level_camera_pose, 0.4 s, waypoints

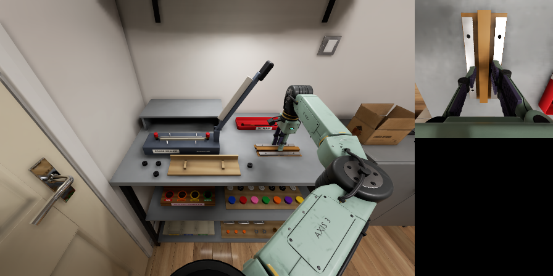R 339 470 543, 0 100 0, 0 0 100, 31. Base. Head 0 38. Camera 509, 0 62 78, 100 0 0
R585618386500600500500500600031 B500500500 E500500

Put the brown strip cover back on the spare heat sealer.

R585620386500600500500500600031
